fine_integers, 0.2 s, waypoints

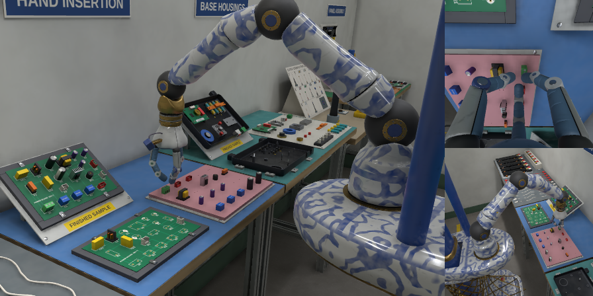R 566 168 49, 0 0 -100, 94 -34 0, 13, tips 0 -15 146, 12 7 145, -13 7 145. Base. Camera -248 958 510, 60 -74 -31, -77 -64 5
56608,16830,4941,-25711,-18005,-21,1297,0,-1539,14575,1154,671,14500,-1273,738,14520,0,0,0

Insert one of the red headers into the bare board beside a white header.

58167,12615,4213,-25747,-18019,3,1730,0,-1686,14690,1484,801,14722,-1406,854,14717,0,7,1
